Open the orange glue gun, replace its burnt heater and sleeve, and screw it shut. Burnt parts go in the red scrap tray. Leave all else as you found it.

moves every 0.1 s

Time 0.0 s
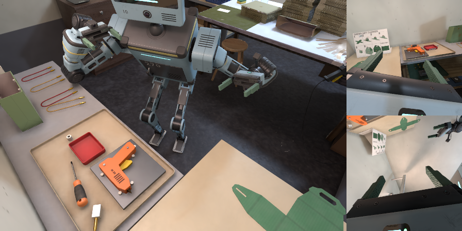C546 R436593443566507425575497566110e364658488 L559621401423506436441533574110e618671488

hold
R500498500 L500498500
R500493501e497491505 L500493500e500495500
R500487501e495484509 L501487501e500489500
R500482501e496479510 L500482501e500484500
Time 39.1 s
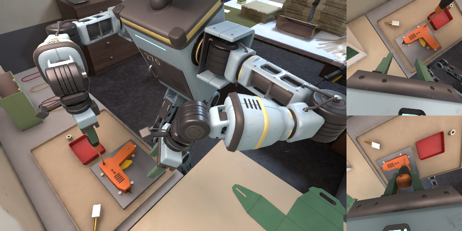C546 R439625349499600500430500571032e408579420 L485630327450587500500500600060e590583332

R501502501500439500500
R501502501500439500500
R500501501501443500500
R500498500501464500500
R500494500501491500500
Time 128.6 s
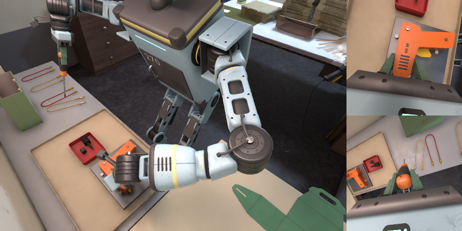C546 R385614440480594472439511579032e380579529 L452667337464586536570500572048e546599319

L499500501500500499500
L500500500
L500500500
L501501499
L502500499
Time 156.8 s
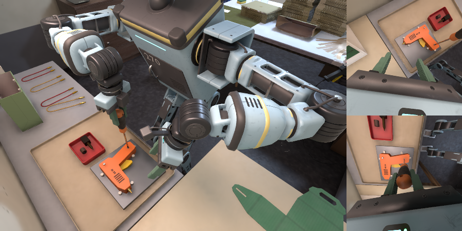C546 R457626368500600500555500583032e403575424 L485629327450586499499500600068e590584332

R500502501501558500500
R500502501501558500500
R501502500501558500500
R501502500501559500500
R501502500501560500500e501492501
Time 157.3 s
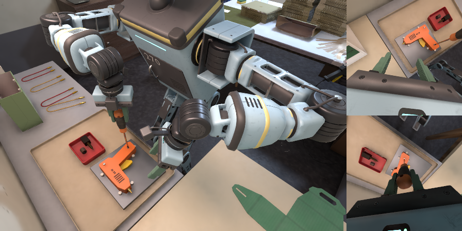C546 R457626368500600500600500490032e403573424 L485629327450586499499500600068e590584332

R500502500500560499500
R500502500500561499500
R501502500501561499500
R501502499501560500500
R501502499501561500500
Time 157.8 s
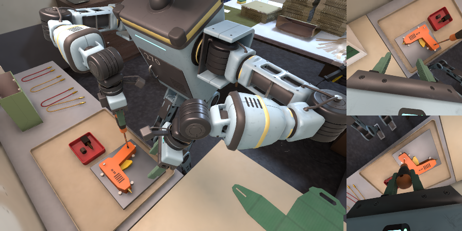C546 R457626368500600500535500406032e404569424 L485629327450586499499500600068e590584332

R500502500500561500500
R500502500500561499500
R500500499500549499500
R500496499500526500500
R500493500500497500500
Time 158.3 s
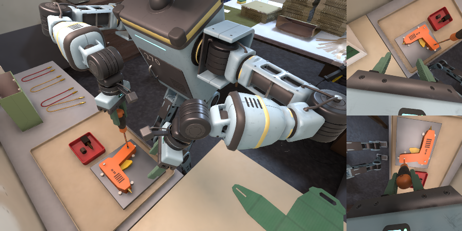C546 R457625368500600500460500409032e405565425 L485629327450586499499500600068e590584332

R500494500500469500500
R500497500500451500500
R500498500499445500500
R500498501499444500500
R500498501500445500500
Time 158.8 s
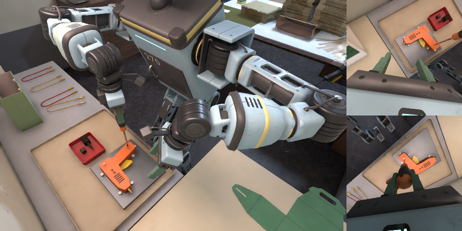C546 R457623369500600500548500412032e404568425 L485629327450586499499500600068e590584332

R500498500500444501500
R500499500499444500500
R500500500499444500500
R499500500500444500500e499504500
R500500500500444500500
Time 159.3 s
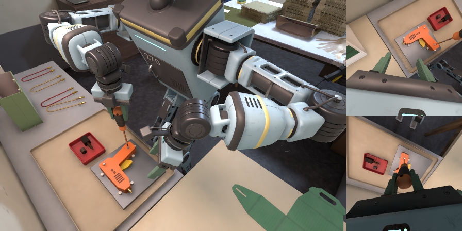C546 R457623368500600500600500497032e403571424 L485629327450586499499500600068e590584332

R500500500499444500500
R500500500499444500500
R499500500500444500500
R500500500500444500500
R500500500499444500500
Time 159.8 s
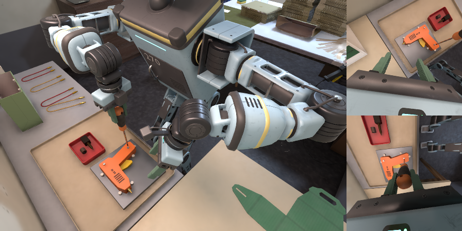C546 R457623368500600500552500585032e403575424 L485629327450586499499500600068e590584332

R500500500499455500500
R500500500500476500500
hold
hold
hold
R499503499
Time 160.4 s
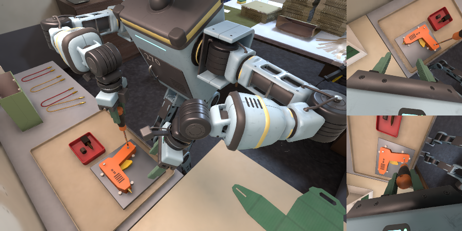C546 R457623368500600500523500597032e403576424 L485629327450586499499500600068e590584332

R499507499
R499508499
R500507500500503500500
R500504501500522500500
R500502501500542500500e500494501
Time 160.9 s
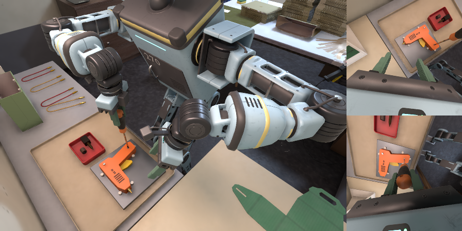C546 R457626368500600500536500593032e403577424 L485629327450586499499500600068e590584332

R500502500500551500500
R500502500501553500500
R500502500501553500500
R500502500500554500500
R500502500500554500500
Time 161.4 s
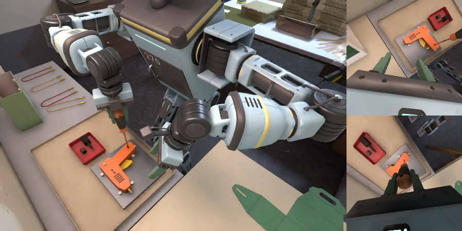C546 R457626368500600500597500523032e403574424 L485629327450586499499500600068e590583332

R500502500500554500500
R500502500501555500500
R500502500501555500500
R500502500501554500500
R500502500501551500500
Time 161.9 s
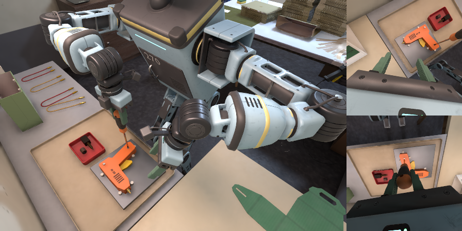C546 R457626368500600500574500432032e403572424 L485629327450586499499500600068e590583332

R500502500500534500500
R500502500500515500500
hold
hold
R500502499500495500500
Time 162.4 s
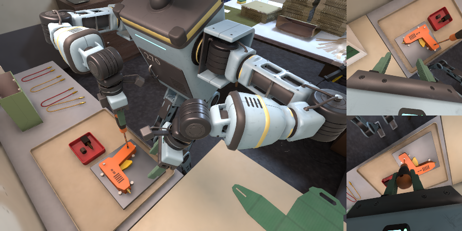C546 R457626368500600500552500414032e403571424 L485629327450586499499500600068e590583332

R500502500500490500500
R500502500500491500500
R500501500
R499493499500496500500
R499485499500492500500
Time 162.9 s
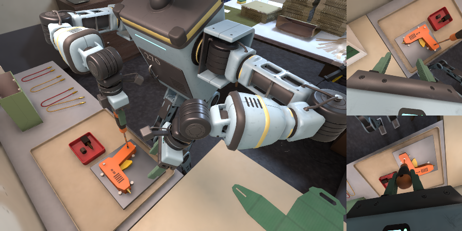C546 R457625368500600500561500421032e403571424 L485629327450586499499500600068e590583332

R497485496500478500500
R494492493500462501500
R492498491499451500500
R491500491499448500500
R490500491499447500500
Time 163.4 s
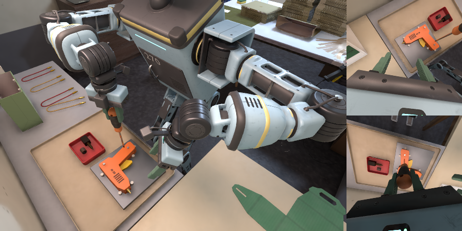C546 R454621365500600500598500478032e404572424 L485629327450586499499500600068e590583332

R491500491499445501500
R491500491500446501500
R491500491500446500500
R491500490499446500500
R491500491499446500500
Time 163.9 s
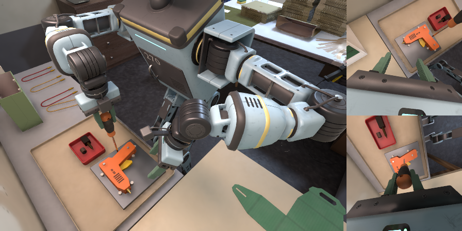C546 R449621360500600500570500572032e405574423 L485629327450586499499500600068e590583332

R492500491500446501500
R492500491500446501500
R491500491499446500500
R490500491499446500500
R490500490500446500500
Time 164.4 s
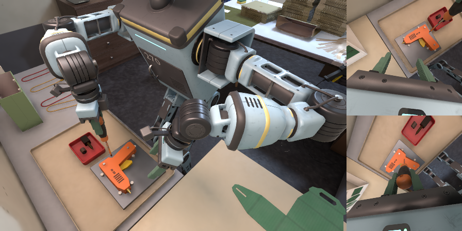C546 R444621355500600500477500597032e406576422 L485629327450586499499500600068e590583332

R492500490500446501500
R492500491499446501500
R491499492499447500500
R491499491500449500500
R492500491500450501500
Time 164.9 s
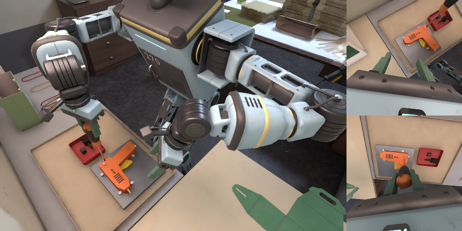C546 R439621350500600500406500534032e409576420 L485629327450586499499500600068e590583332

R495500494500466501500
R498500498500486500500
hold
hold
R501503502500492500500
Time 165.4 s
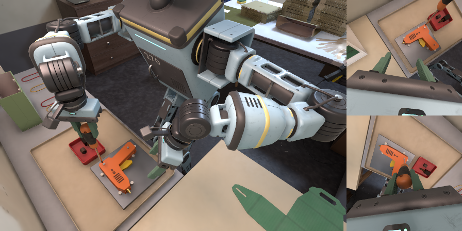C546 R438621348500600500400500504032e410576419 L485629327450586499499500600068e590583332

R502506504500484500500
R501507504500484500500
R500506502500488500500
R500506501500493500500
R500506500500501500500
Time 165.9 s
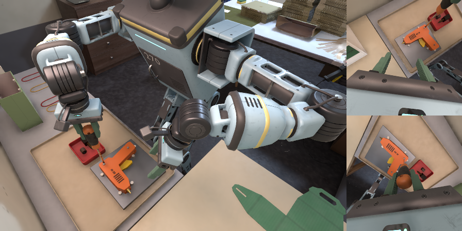C546 R438625349500600500402500481032e408578420 L485629327450586499499500600068e590583332

R500504500500524500500
R500503500501547500500
R500503500501558499500
R499503500501560499500
R499502500501559499500
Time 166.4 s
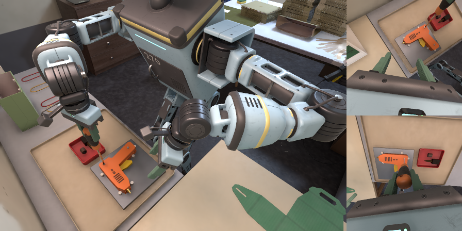C546 R438625349500600500417500556032e408578420 L485629327450586499499500600068e590583332

R499502501501559500500
R500502501501559500500
R499502501501560500500
R499502501501560500500
R499502501501559500500
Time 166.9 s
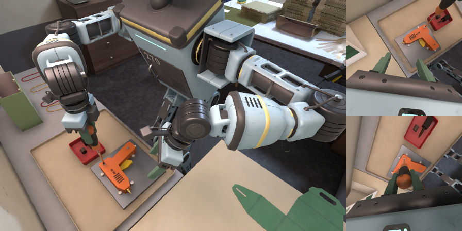C546 R438625349500600500513500599032e408578420 L485629327450586499499500600068e590583332

R500502501501559500500
R500502501501560500500
R500502501501560499500
R499502501501559499500
R500502501501560500500
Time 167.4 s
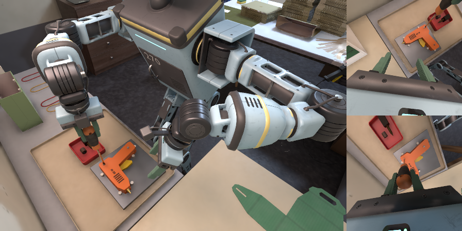C546 R438625350500600500594500534032e407578420 L485629327450586499499500600068e590583332

R500502501501559500500
R500502501501559500500e500496500
R500502501501559499500
R500502500501560500500
R501502500501559500500
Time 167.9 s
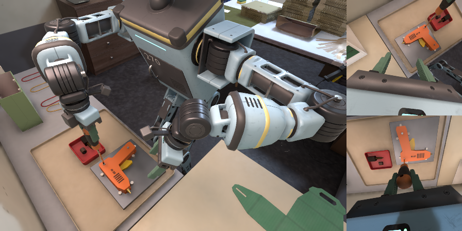C546 R438625350500600499573500431032e407577421 L485629327450586499499500600068e590584332

R501502500501559500500
R500502500501560499500
R500502500501560499500
R500502500501560499500
R500502500501559500500
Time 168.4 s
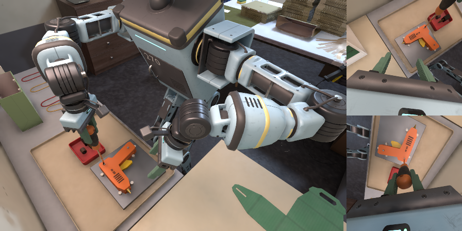C546 R438626350500600500472500404032e408576420 L485629327450586499499500600068e590584332

R500501500501556500500
R500498500500535500500
R500494500500510500500
R500493501500479500500
R500495501500455500500
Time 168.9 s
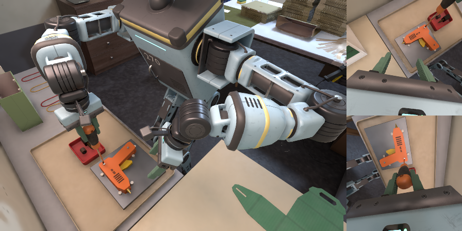C546 R438624350500600500437500422032e408574421 L485629327450586499499500600068e590584332

R500498500500444500500
R500498500500443501500
R500498500500444501500
R500498500499444500500
R500499500499443500500
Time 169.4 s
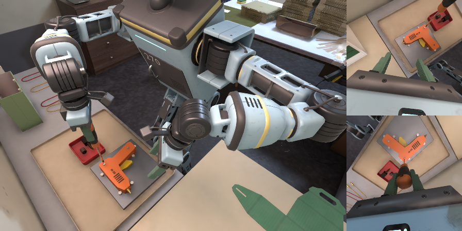C546 R438623350500600500537500407032e408575420 L485629327450586499499500600068e590584332

R499500500500443500500
R499500500500443501500
R500500500499443501500
R500500501500443500500
R500500500500443500500
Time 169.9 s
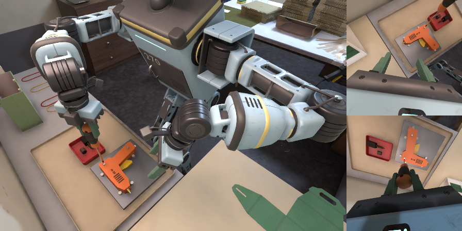C546 R438623350500600500599500487032e408576420 L485629327450586499499500600068e590584332

R500499500500444500500
R500499500500443500500
R499500499499443500500
R499500499499443500500
R500500500500443501500
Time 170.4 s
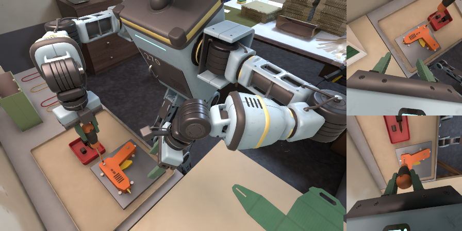C546 R438623350500600500560500580032e408577420 L485629327450586499499500600068e590584332

R500500500500443501500
R500500499500444500500
R500500499500443500500
R501500500499443500500
R501500500499443500500
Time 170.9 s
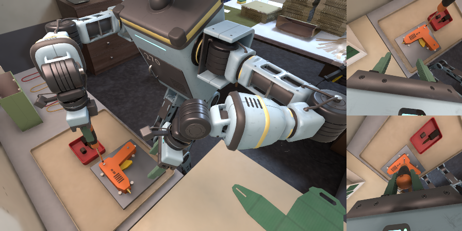C546 R438623349500600500459500591032e408577420 L485629327450586499499500600068e590584332

R500499500500445500500
R500500500500464501500
R501500500
R500500500500498500500
R500499500
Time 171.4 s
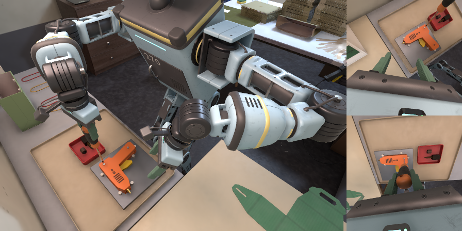C546 R438623349500600500418500557032e408577420 L485629327450586499499500600068e590584332

hold
R500500500
R500503500
R500507500
R500508500
R500507500500502500500
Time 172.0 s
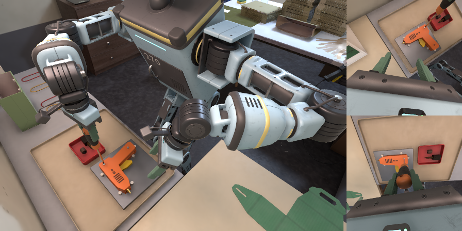C546 R438625349500600500418500558032e408579420 L485629327450586499499500600068e590584332

R500504500500521500500
R500502500500543500500
R499502500501555500500
R499502500501557499500
R499502501500557499500
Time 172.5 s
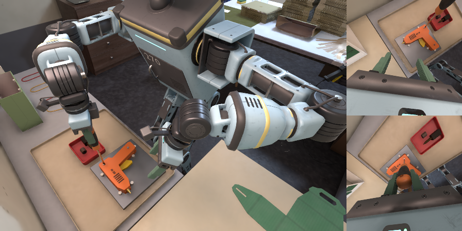C546 R438626349500600500478500597032e408579420 L485629327450586499499500600068e590584332

R499502501500558500500
R500502501501558500500
R500502501501558500500
R500502501501557500500
R499502501501557499500
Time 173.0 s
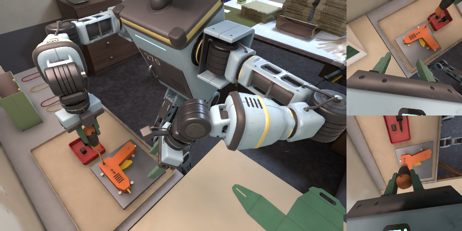C546 R438626350500600500575500567032e408578420 L485629327450586499499500600068e590584332

R500502501501558499500
R500502501501558500500
R501502501501558500500
R500502501501558500500
R500502501501557500500
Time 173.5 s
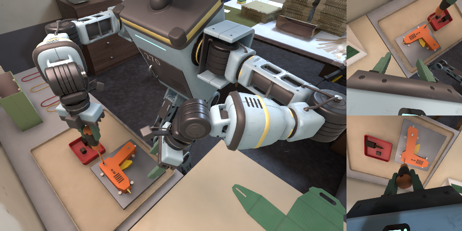C546 R438626350500600499594500467032e407578421 L485629327450586499499500600068e590584332

R500502501501557499500
R501502501501557499500
R501502500501558500500
R501502500501558500500
R500502500501559499500
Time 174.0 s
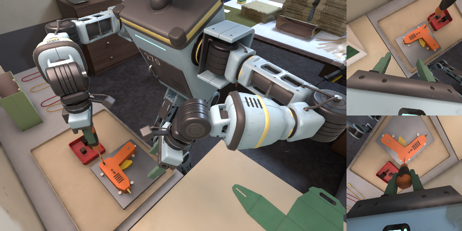C546 R438626350500600499516499401032e407578420 L485629327450586499499500600068e590584332

R500502500501560499500
R500502500501560499500
R501501500501556499500
R500498500501536500500
R500494500501510500500
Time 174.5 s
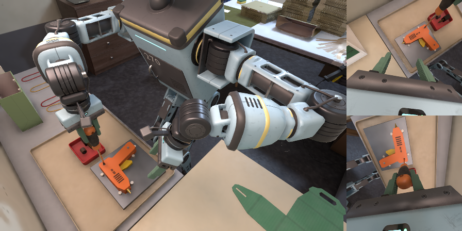C546 R438626350500600500428500430032e408577420 L485629327450586499499500600068e590584332

R500493500500479500500
R500496501500455500500
R500498501500445500500
R500498500500444500500
R500498500499443500500
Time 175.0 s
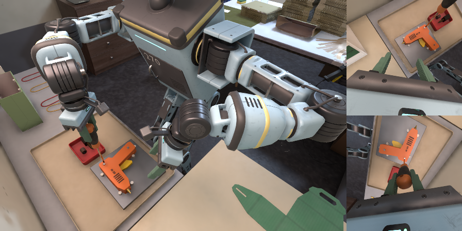C546 R438623350500600500495500400032e408576420 L485629327450586499499500600068e590584332

R500498501499443500500
R499498501499443501500
R499499500500443501500
R499500500500444501500
R500500500500443500500
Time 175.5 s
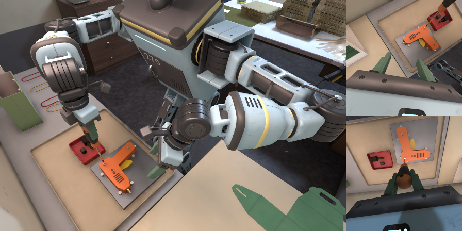C546 R438623350500600500585500447032e408577420 L485629327450586499499500600068e590584332

R500500500499443500500
R500500499499443500500
R499500499500442500500
R500500500500443500500
R500500500500443500500
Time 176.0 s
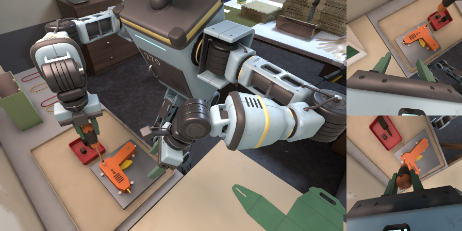C546 R438623350500600500588500548032e408577420 L485629327450586499499500600068e590584332

R500500499499443501500
R500500499499444501500
R500500500500443500500
R500499500500443500500
R501499499500443500500
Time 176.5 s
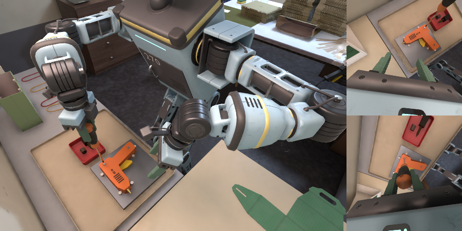C546 R438623349500600500500500600032e408578420 L485629327450586499499500600068e590584332

R500500499500443501500
R500500500500443501500
R501500501500445500500
R501500500500465500500
R500500500500487500500
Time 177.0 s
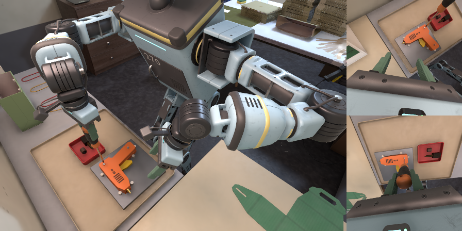C546 R438623349500600500419500559032e408578420 L485629327450586499499500600068e590584332

hold
hold
R500503500500500500500
R500507500
R500508500
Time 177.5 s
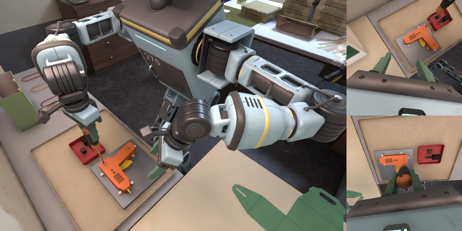C546 R438625349500600500418500557032e408579420 L485629327450586499499500600068e590584332

R500507500500503500500
R500504500500523500500
R500502501500545500500
R499502500501556500500
R499502500501558499500
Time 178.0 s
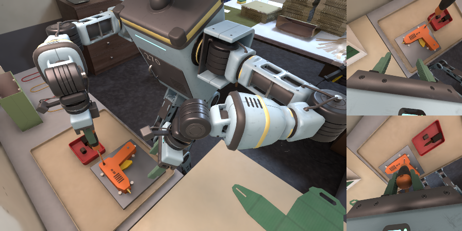C546 R438626349500600500470500595032e408579420 L485629327450586499499500600068e590584332

R499502500501558499500
R500502501500557500500
R500502501500557500500
R500502500501558500500
R499502500501558499500
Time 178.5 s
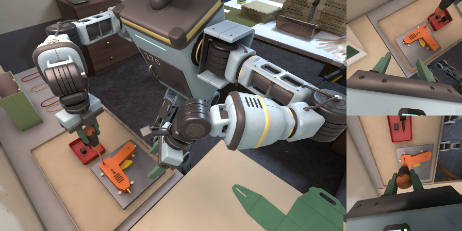C546 R438626349500600500569500572032e408579420 L485629327450586499499500600068e590584332

R500502501501557500500
R500502501501557500500
R500502501501558500500
R500502500501558499500
R500502500501557499500
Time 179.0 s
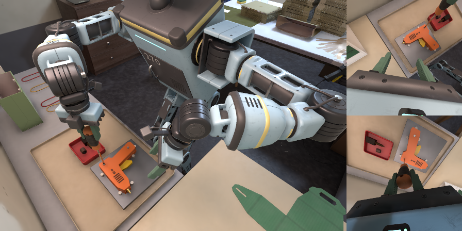C546 R438626349500600500597500475032e408579420 L485629327450586499499500600068e590584332

R500502500501558500500
R500502501501558500500
R500502501500558500500
R500502500500558500500
R500502500501558499500
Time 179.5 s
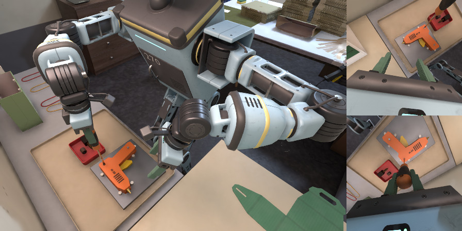C546 R438626350500600500525500403032e408579420 L485629327450586499499500600068e590584332

R500502500501558499500
R500502500501557500500
R500502500501557500500
R500502500500555500500
R499498500500536499500
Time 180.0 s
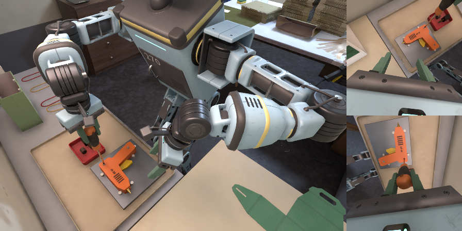C546 R438626349500600500431500427032e408578420 L485629327450586499499500600068e590584332

R499494500500512499500
R500493500500482500500
R500496501500458501500
R500498501500446501500
R500498500500443500500
